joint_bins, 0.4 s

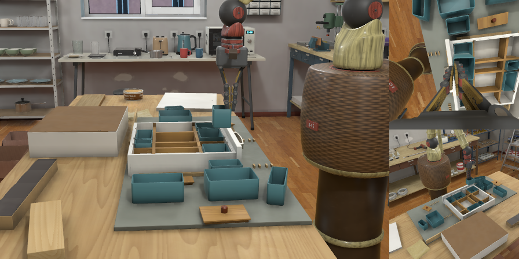R joints 2 9 40 102 1 28 109, 505 -15 209, 1 1 -100, 92 -38 0, 2. Torso joints 364. Base. Camera 1141 1200 509, -38 -89 -27, -92 39 0

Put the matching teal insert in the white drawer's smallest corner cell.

160 149 120 102 128 141 93 0 128 128 128 128
